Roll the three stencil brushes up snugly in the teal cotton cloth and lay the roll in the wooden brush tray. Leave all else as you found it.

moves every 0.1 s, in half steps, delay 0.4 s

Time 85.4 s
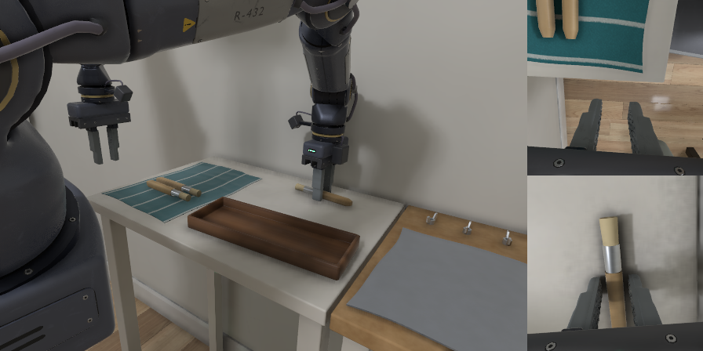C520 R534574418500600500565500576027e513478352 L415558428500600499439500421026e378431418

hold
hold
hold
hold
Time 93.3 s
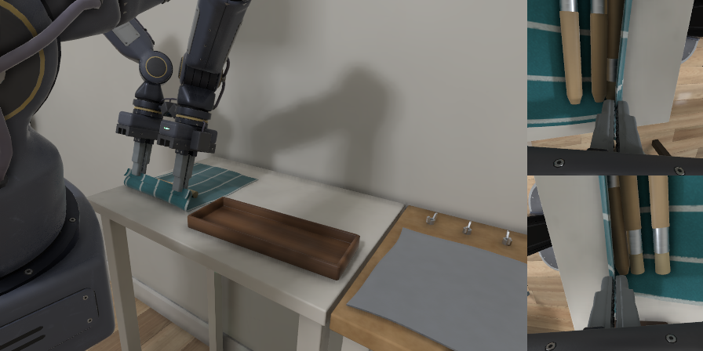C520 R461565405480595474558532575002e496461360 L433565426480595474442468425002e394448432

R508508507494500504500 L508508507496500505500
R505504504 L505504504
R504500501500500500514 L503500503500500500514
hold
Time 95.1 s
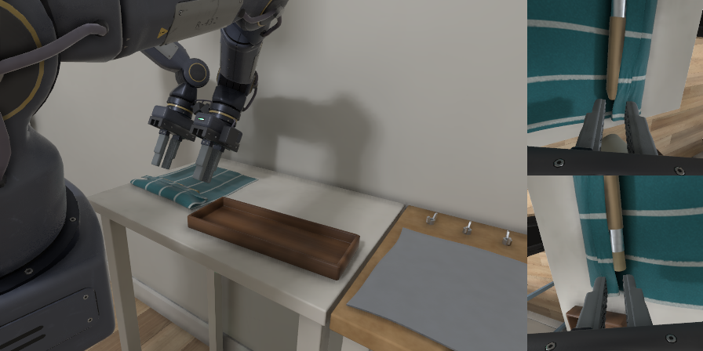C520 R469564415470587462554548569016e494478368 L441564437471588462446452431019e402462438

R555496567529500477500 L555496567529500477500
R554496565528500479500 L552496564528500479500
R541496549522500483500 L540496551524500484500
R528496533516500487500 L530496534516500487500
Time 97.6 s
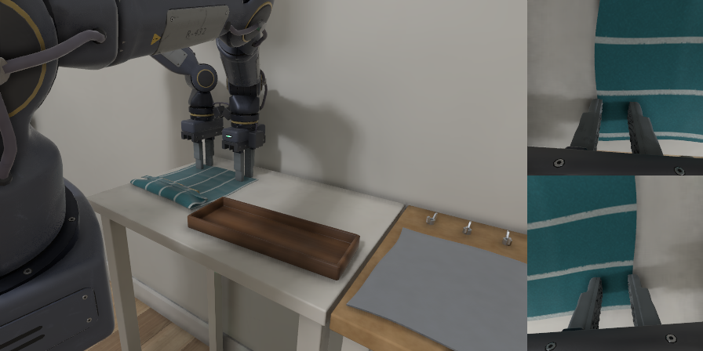C520 R491573444500600500559500581024e488483372 L463573465501600500441500419020e407466438

hold
R496484490e510488491 L495484491
R490460483500500500500 L489460485
R483428474503500499500 L482428475503500499500
R472408463503500497500 L472408463
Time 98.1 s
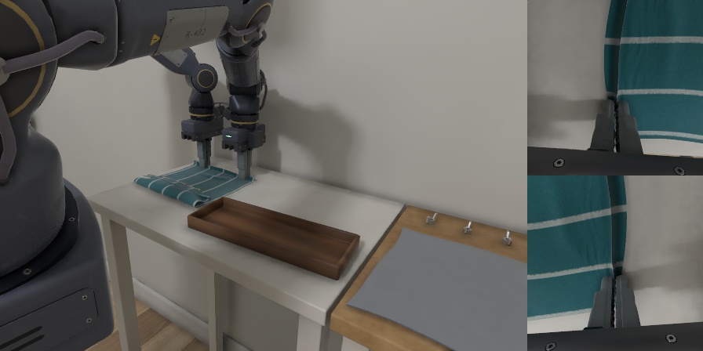C520 R491573444500600500559500581002e488483372 L463573465500600500441500419002e407467438

R464408451506500496500 L465408449506500496500
R457422440509500495500 L457422440509500493500
R450436430512500492500 L450436430512500492500
R445450424512500492500 L445450424512500492500
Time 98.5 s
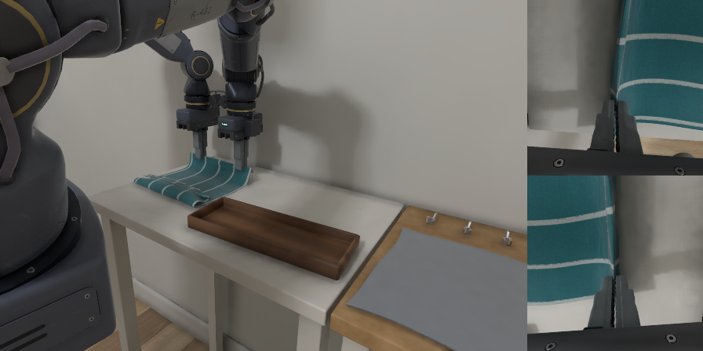C520 R488563441501600501559499581002e491475369 L460563462501600501441501419002e403459436

R440466420510500491500 L442466420512500492500
R439480415511500489500e470432451 L439480417513500490500
R440502418513500490500e463446463 L438502419513500490500
R443522421512500492500 L442520420513500490500
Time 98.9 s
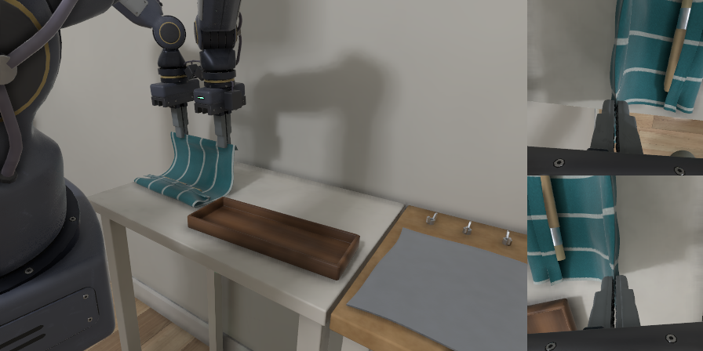C520 R478548428506599509559489580002e490452358 L451548449506599508441510420002e392440426

R455530436509500493500 L455528436509500493500
R466528452507500494500 L466528452509500495500
R472526463507500494500 L472528463506500496500
R476528464507500494500 L472528463506500496500
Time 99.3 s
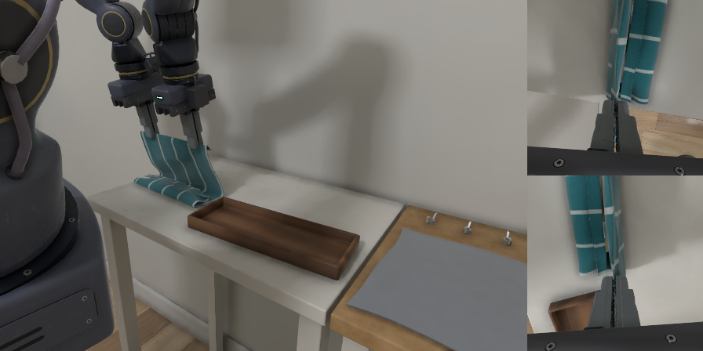C520 R467545413512598517558479579002e484437348 L439545434513598517442521421002e383427413

R479530468507500494500 L474532468506500496500
R480534470506500496500 L477536471508500497500
R479540472506500496500 L481538473509498495500e506548569
R476546469507500494500 L480544470509498493500e512568587
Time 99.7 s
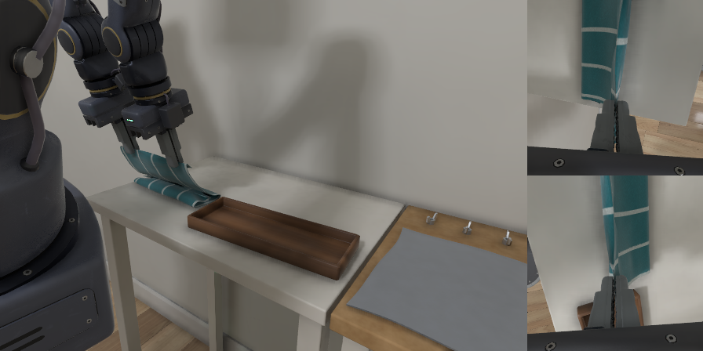C520 R459552401517596524557471577002e473432347 L431552422517596523443529423002e388424406

R476550464509500493500e413524534 L478550469509500493500e529584589
R480548468509502493500e440532536 L482548471507500492500e538590578
R487542478507502494500e474536537 L487542478507500494500e536584560
R493532486e494532530 L493530486506500496500e528566542
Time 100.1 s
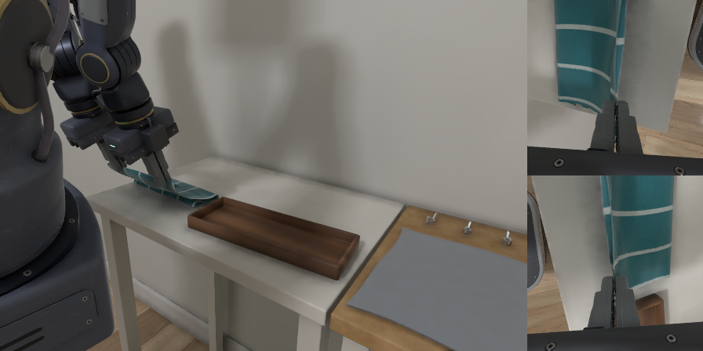C520 R455558396520594527555466576002e460432351 L426558417519594527444534424002e392430414

R495520491504500500516e503522520 L495518491503500497516e518544525
R496510494e502512512 L497510492e510524513
R498502495e501504503 Le505510504
hold
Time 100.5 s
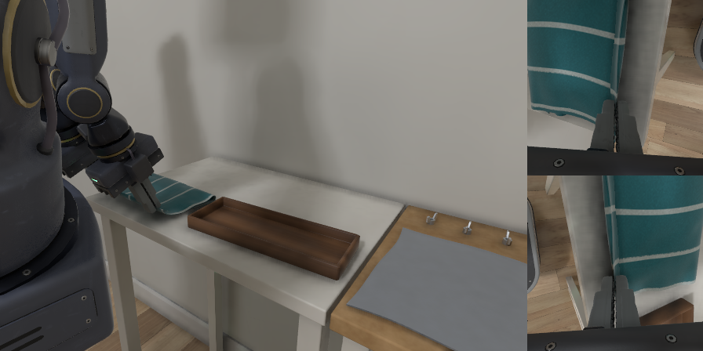C520 R451569390525591533554459574002e447438359 L423569411524592532446540426002e398448430

R499498497 L499498497
hold
hold
hold
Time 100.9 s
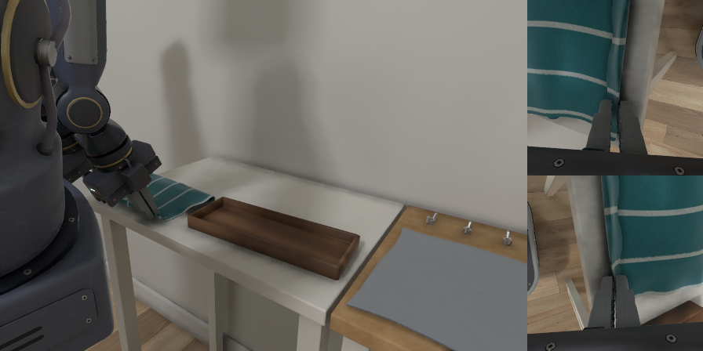C520 R450572389525591534554458573002e447441361 L422571410525591534446542427007e401454434

hold
R497484492 L496484494
R496470490498500499508 L492470493500500500508
R506464496492500503500 L497464503493500506500
R520466510485500509500e516466466 L505468519487500512500
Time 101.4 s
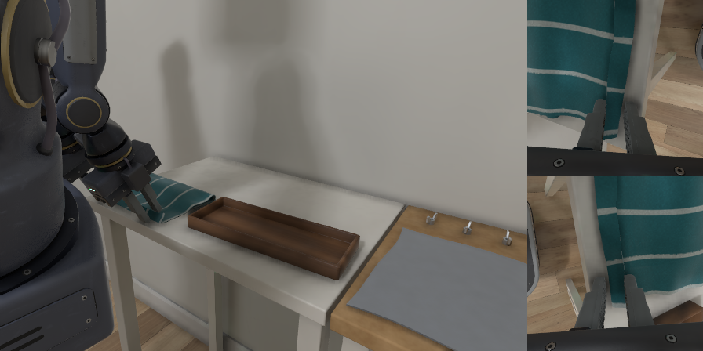C520 R450571389525591534554458573018e447441361 L422571410525591534446542427018e401454434

R527476524483500515500e564482481 L515476532483500515500
R532488528483500515500e612502496 L518486535481500514500
R534494527481500514500 L518492535481500514500
R530494523485500511500 L515492532484500513500
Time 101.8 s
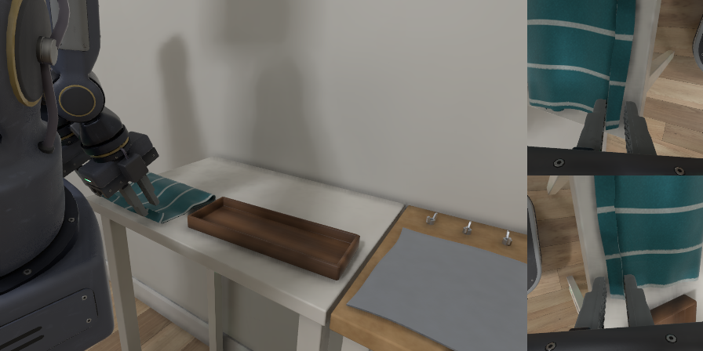C520 R450567388524592532554460574018e446436356 L421567410523592532446540426018e397446429

R522494515490498509500 L513492522488500508500e535480456
R513494510491498507500 L512492518492500503500e514494482
R511496509491500505500 L508496516494500504500e488506513
R513498510493500506500 L509498515493500506500
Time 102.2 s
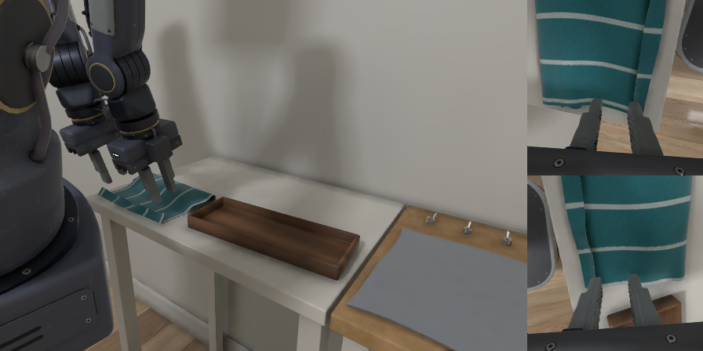C520 R456563394515597519558476578026e466436354 L424564418513597519442523422026e395432416

R515496510493500506500 L506496513491500505500
R515496510493500506500 L505496515491500505500
R513496510493500506500 L507496516493500506500
R516496513491500507500 L510496519491500507500
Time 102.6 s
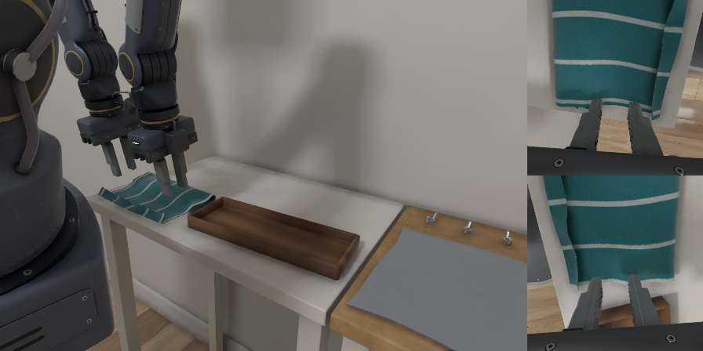C520 R460562397509599512559485580026e479439353 L427562422509599513442516420026e399429411

R523494518488500508500 L512494524487500510500
R520494515490500509500 L509494521490500509500
L505496509
hold
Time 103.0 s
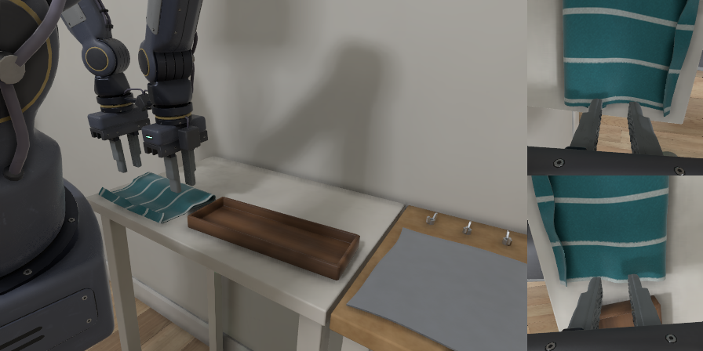C520 R463562400505600507559492580026e486443353 L428562426505600507441509420026e391433418

hold
R498502499 L499502497
R497516501 L500516500
R497530503 L500530500
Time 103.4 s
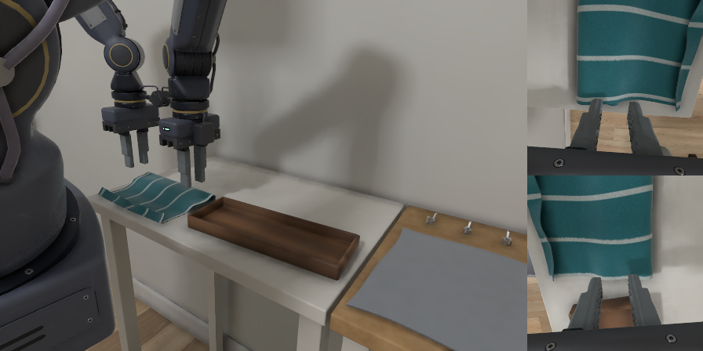C520 R467561403499600500559500581026e492447352 L430561430500600500441500419026e388436423

R497544503 L502542501
R497546503501500498500 L500548500
R496538499 L500538500
R499524497 L500522500
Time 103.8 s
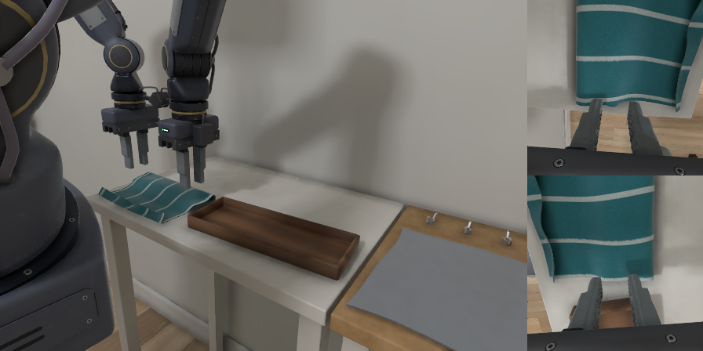C520 R466562403499600500559500581026e492448353 L430562430500600500441500419026e389437423

R501510498 L501510498
R501504498500500500490 L499506497500500500490
R501504498500500500490 L499504497500500500490
R501504498500500500490 L499504497500500500490
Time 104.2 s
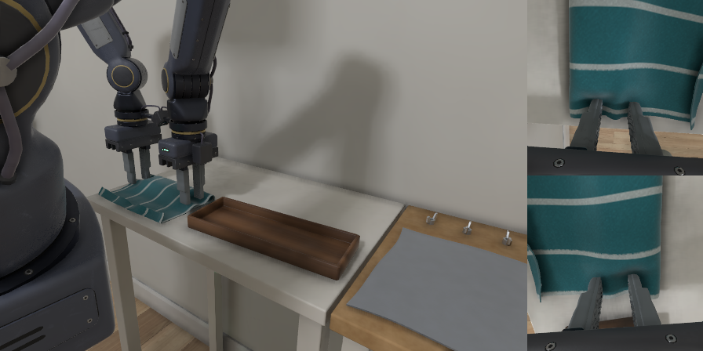C520 R466571404500600500559500581026e490453359 L430571431500600500441500419026e396442427

R500504496498500499491 L497504497499500502490
R500504494498500499492 L497504497499500502492
R500504496497500501492 L496504499499500502492
R500504494497500501495 L497504497499500502493
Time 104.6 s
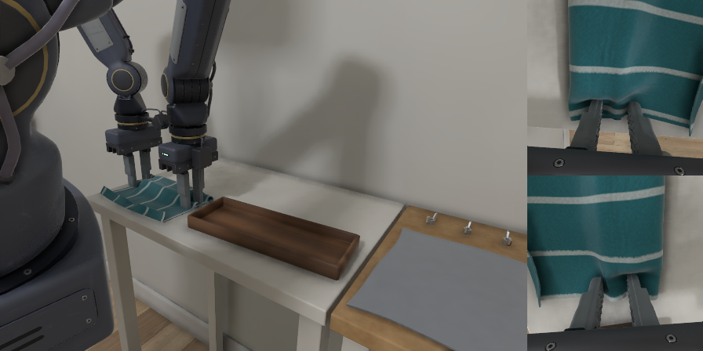C520 R466573404500600501559499581017e490454359 L431572431501600500441501419020e397443427

hold
hold
hold
hold
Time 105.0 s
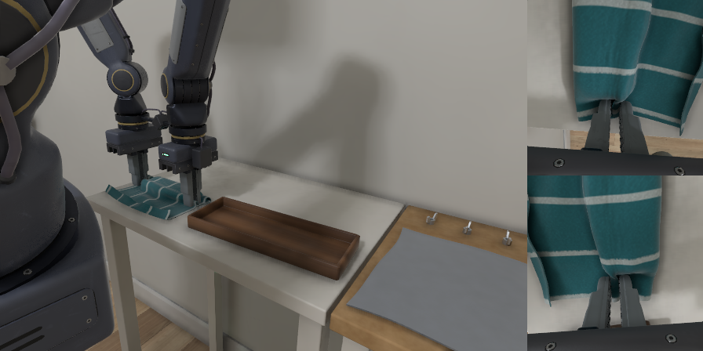C520 R466573404500600501559499581009e490454359 L431572431501600500441501419008e397443427

hold
hold
R500504494500500500510 L496504499500500500510
hold
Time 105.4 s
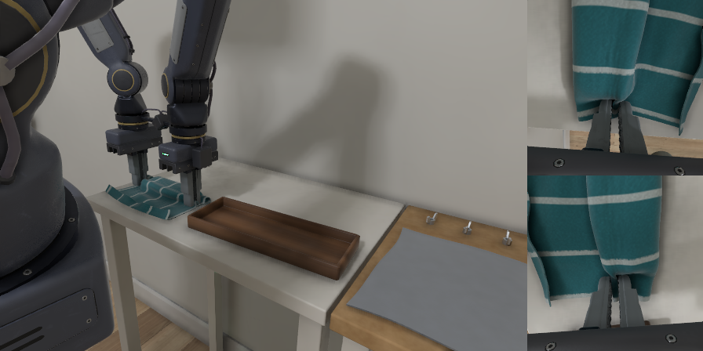C520 R466573404500600501559500581007e490454359 L431572431500600500441500419007e397443427

R500502494498502499495 L496502499499500502495
hold
R501504496498500499495 L496504499499500502495
R501504496500500500492 L499504497500500500491
L497504497500500500494
R500504494497500501500
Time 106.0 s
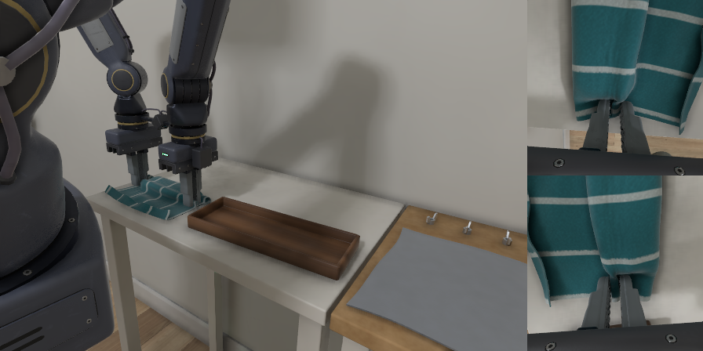C520 R466573404500600501559499581015e490454359 L431572431500600500441500419017e396443427

hold
hold
hold
hold
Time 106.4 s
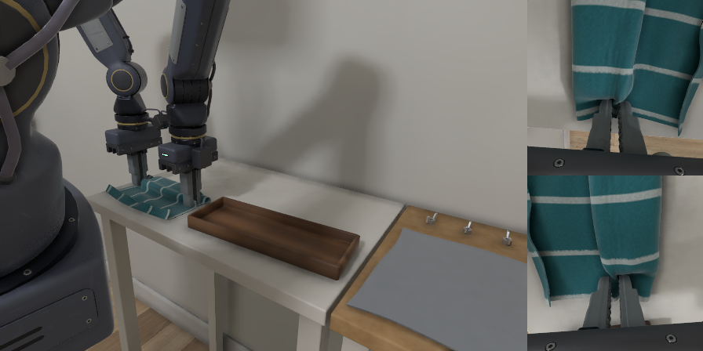C520 R466573404500600501559499581008e490454359 L431573431501600500441501419007e396443427

hold
R501502496498500499511
R501502496498500499495 L498504499499500502490
hold
R501504496
R501504496500500500494
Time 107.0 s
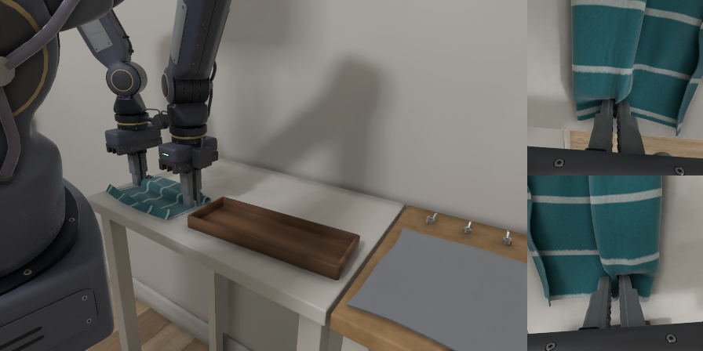C520 R466573404500600501559500581008e490454359 L431573431501600500441501419004e396443427

hold
R500504494498502499495
hold
R501504496
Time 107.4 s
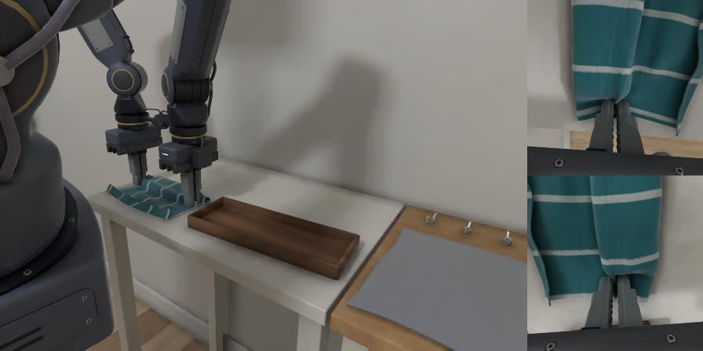C520 R466573404500600500559500581004e490454359 L431573431501600500441500419003e396443428

hold
hold
R501504496500500500500
hold
